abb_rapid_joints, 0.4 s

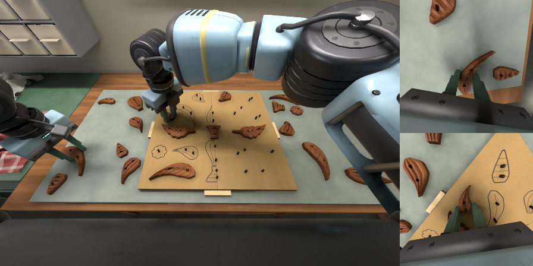R joints 137 -8 -106 65 -71 80 16, 530 102 39, 0 1 -100, 81 -58 0, 26. L joints 91 78 -53 128 88 -98 -68, 397 368 28, 1 0 -100, -91 42 0, 30. Torso joints 293. Base. Head 0 55. Camera 218 -1 383, 58 0 -82, 0 -100 0
T_ROB_R: MoveAbsJ [136.7,-8.4,-105.6,65.2,-71.2,79.5,15.8], vmax, fine, tool0;
T_ROB_R: g_MoveTo 25.9;
T_ROB_L: MoveAbsJ [91.5,78.0,-52.7,127.8,87.8,-97.9,-67.7], vmax, fine, tool0;
T_ROB_L: g_MoveTo 29.7;
Set_torso [293.4];
Set_base [0.0,0.0,0.0];
Set_head [0.0,55.0];

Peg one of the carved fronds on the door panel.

T_ROB_R: MoveAbsJ [137.0,-8.5,-105.5,65.3,-71.1,80.0,16.1], vmax, fine, tool0;
T_ROB_R: g_MoveTo 0.2;
T_ROB_L: MoveAbsJ [91.6,78.1,-52.5,127.8,87.9,-98.1,-67.7], vmax, fine, tool0;
T_ROB_L: g_MoveTo 0.3;
Set_base [0.1,0.1,0.0];
